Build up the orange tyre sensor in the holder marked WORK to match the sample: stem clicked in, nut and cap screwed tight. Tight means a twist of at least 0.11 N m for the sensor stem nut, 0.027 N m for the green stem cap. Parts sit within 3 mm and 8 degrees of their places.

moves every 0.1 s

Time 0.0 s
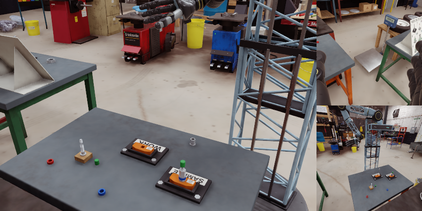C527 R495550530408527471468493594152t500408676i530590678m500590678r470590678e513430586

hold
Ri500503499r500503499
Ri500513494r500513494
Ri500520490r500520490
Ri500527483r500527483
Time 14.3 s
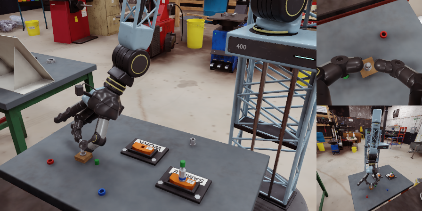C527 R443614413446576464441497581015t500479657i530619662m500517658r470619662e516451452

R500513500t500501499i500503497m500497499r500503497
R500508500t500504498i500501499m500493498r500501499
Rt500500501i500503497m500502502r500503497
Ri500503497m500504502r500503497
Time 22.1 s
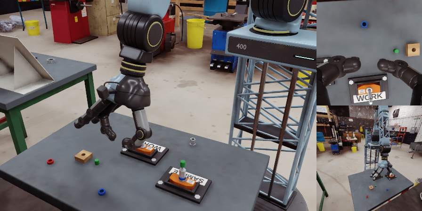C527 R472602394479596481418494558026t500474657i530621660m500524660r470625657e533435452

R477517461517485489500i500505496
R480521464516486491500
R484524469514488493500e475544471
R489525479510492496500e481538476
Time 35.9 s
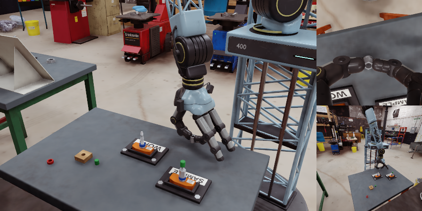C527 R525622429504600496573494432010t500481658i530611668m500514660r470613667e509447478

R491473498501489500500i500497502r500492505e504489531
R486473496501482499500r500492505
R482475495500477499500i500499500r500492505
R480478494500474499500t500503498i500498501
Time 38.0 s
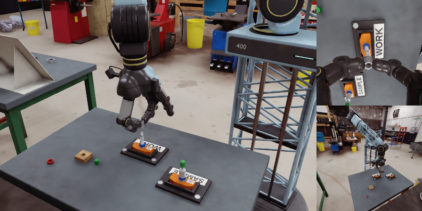C527 R486601418504600506558493581009t500481657i530601674m500514660r470599675e492469511

R500504500
R500507500
R501508500
R500508499
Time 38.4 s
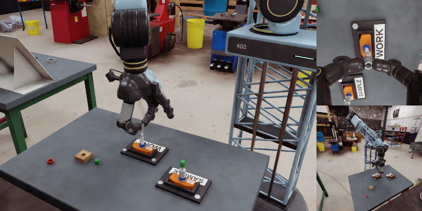C527 R487604418504600506558493581009t500481657i530601674m500514660r470599675e491470511

R500509500
R500510500
R500509500
R500509500
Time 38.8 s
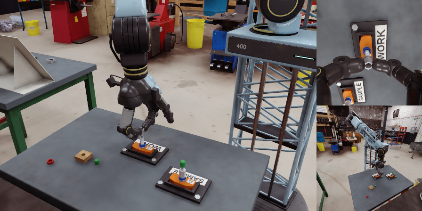C527 R487608418504600506558493581009t500481657i530601674m500514660r470599675e490473509

R500510500
R500510500
R500510500
R500510500e496508499
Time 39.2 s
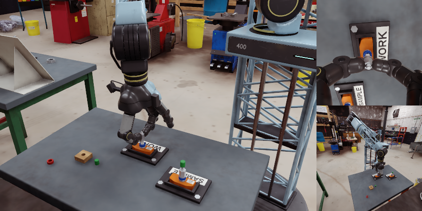C527 R487612418504600506558493581009t500481657i530601674m500514660r470599675e488475508

R500509500e496508500
R500507500
R500504500
hold
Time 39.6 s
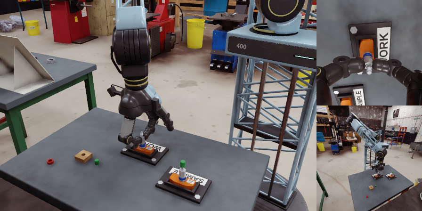C527 R487614418504600506558493581009t500481657i530601674m500514660r470599675e487477508

hold
R500501500500511500500t500503499i500499500m500493496
R500501499500524500500t500504499m500492496
R500500499500536501500i500498501e504492498
R501501499500543501500i500497501
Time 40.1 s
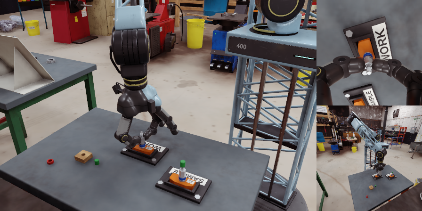C527 R487614418505600504579494561009t500481657i530600674m500514660r470599675e488475507

R501501500499546500500
R500501499499546500500e506487495
R500501499500546500500i500497501
R500501499500546500500
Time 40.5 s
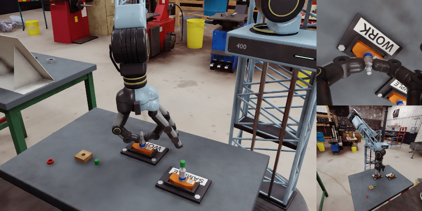C527 R487614418506600500600494507009t500481657i530597675m500514660r470599675e491469504

R500501498499546500500e509484490
R500501499499546500500
R500501500500545500500
R500501499500544500500e512482483
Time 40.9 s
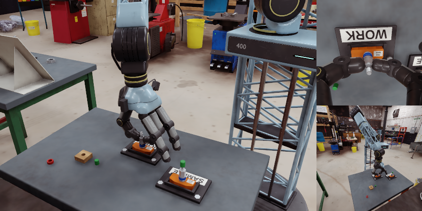C527 R487614417505600496583493444009t500482657i530595676m500514659r470599675e496461499

R499501499500544500500
R499501500499545500500
R499501499500544500500e516481475
R499501499500544500500
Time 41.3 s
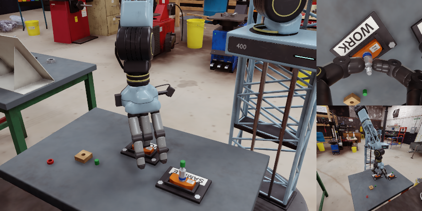C527 R486614417501600493526493404009t500481657i530595676m500514659r470599675e502453490

R499501500500545500500e518483471
R499501500499546501500
R499501500499547501500
R499501500500548500500
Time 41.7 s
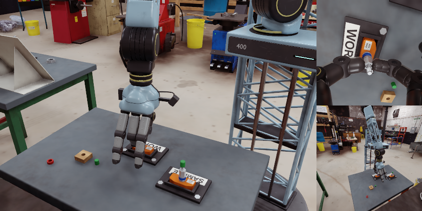C527 R486615417496600493461492408009t500481657i530595676m500514660r470599675e511446477

R499501500500549500500e519490467
R499501500500550500500
R499501500500552500500
R499501500500555500500
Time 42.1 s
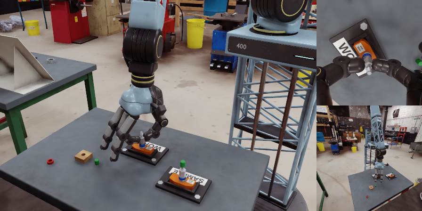C527 R486615418493600497410493458009t500481657i530595676m500513659r470599675e519442464

R499501500500557501500
R500501501500558501500
R500501501500559500500
R500501501500560500500e515502475
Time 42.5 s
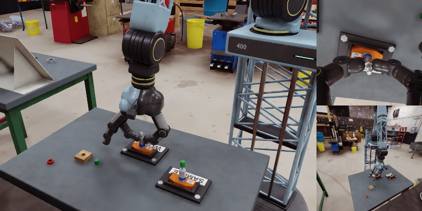C527 R486615418493600503408493539009t500481657i530595676m500513660r470599675e527440450

R500501500500560500500
R501501500500560500500
R501501500500559500500
R501501500500559500500
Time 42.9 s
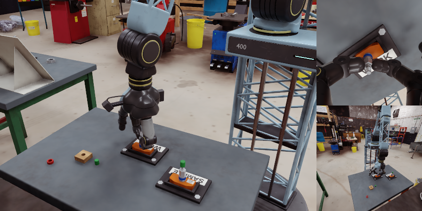C527 R486615419497600506470493595009t500481657i530595676m500513660r470599675e533442441

R501501500500559500500e509505482
R501501500500560500500
R501501500500551499500
R501501499500528499500
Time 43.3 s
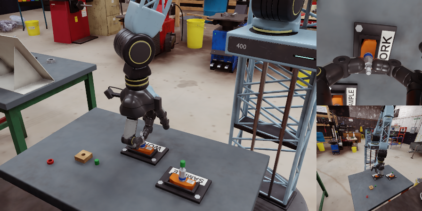C527 R486615419503600506550493587009t500481657i530595676m500513660r470599675e537443434

R500501499500508500500
R500501500
R501501500500499500500
Rt500502499m500496498
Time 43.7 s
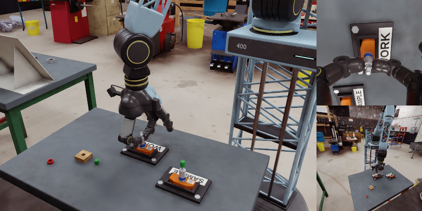C527 R486615418503600506556494582009t500481657i530595676m500513659r470599675e537443434

R500501501500497500500t500501500m500499500
R500501502500496500500t500499500m500501500
R500501501500495500500
R500500501500492500500t500498500
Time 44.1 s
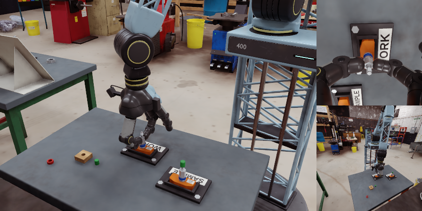C527 R487615419503600506553494585012t500480658i530595676m500515660r470599675e537443434

R500500500500484500500t500498500m500501500
R499500500501473500500t500495500m500504500
R499500500501456500500m500505500e492497512
R499500500500444500500t500497500i500502499m500503500r500502499
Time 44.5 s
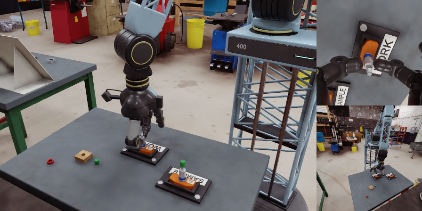C527 R486615419500600507516493598019t500477658i530595676m500518660r470599675e535443437

R499499501500440500500t500501500i500515492m500502500r500513492
R499500500500440500500t500501500i500517491r500519488
R500500499500440500500i500516490m500501500r500517488
R499500499500440500500i500515490r500511491e485498524
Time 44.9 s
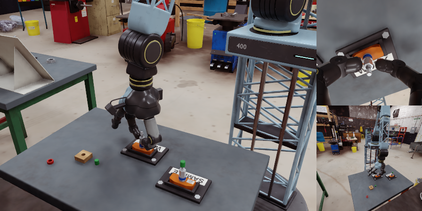C527 R486615418495600506435493576020t500477657i530611668m500520660r470616664e531441445

R499500500500440500500i500512491r500508493
R500500499500440500500i500509493
R501500499500441500500e481501530
R500500499500443500500i500504496
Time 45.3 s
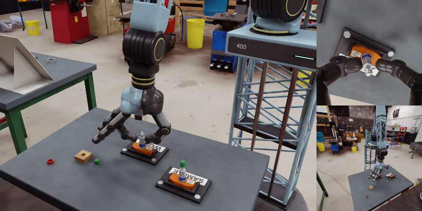C527 R486615418492600500400492498021t500477658i530623659m500521660r470624658e524441455

R500500500500446500500i500502498r500501499
R501500500500448499500i500502498e477507536
R501500500500449499500e475510538
R500500500500451500500e475512538
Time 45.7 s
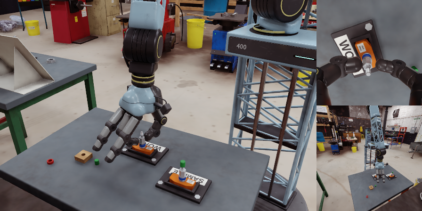C527 R486615417494600495430493429021t500477658i530622659m500521660r470624657e515443469

R501500500500452500500
R501501500501453499500i500503497
R500500500500454499500
R501500500500455499500
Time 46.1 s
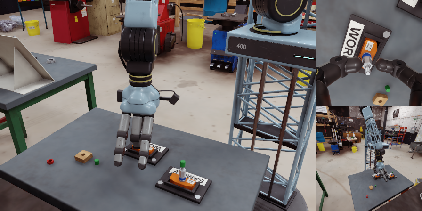C527 R486615417499600493491493401021t500477658i530622659m500521660r470624657e506449483

R501500501500455500500e481520531
R501501500500455500500
R500501501500456499500
R501500501500456499500
